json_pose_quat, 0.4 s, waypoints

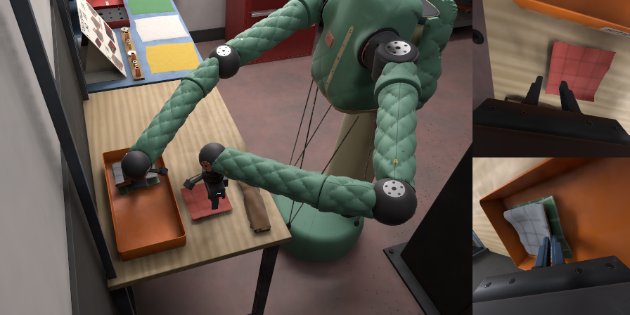R 948 185 900, 0 -49 -87, -1 87 -49, 5. L 727 368 931, 0 -1 -100, 0 -100 1, 34. Base. Camera 967 1176 2011, -25 -65 -72, -95 31 5
{"right": {"position": [0.948, 0.185, 0.900], "rotation": [0.001, -0.005, 0.967, -0.253], "gripper": 0.005}, "left": {"position": [0.727, 0.368, 0.931], "rotation": [0.003, 1.000, 0.002, -0.001], "gripper": 0.034}, "base": [0.000, 0.000, 0.000]}

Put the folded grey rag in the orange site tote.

{"right": {"position": [0.949, 0.179, 0.896], "rotation": [-0.003, -0.005, 0.966, -0.260], "gripper": 0.000}, "left": {"position": [0.728, 0.367, 0.932], "rotation": [0.007, 1.000, 0.002, -0.005]}}
